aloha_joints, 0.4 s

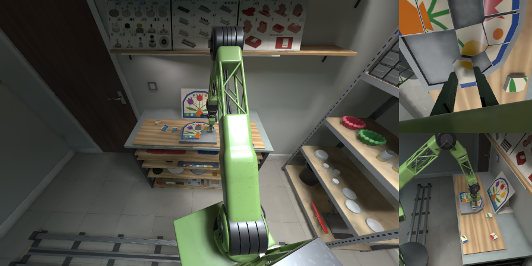R joints 17 49 111 0 20 -87, 780 -216 951, 0 0 -100, 94 -34 0, 35. Torso joints 816. Base. Camera 17 166 1740, 67 -24 -70, -34 -94 0
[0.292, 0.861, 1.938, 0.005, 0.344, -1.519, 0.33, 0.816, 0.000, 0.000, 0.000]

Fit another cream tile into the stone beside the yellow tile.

[0.292, 0.866, 1.938, 0.001, 0.340, -1.519, 0.23, 0.816, 0.000, 0.000, 0.000]
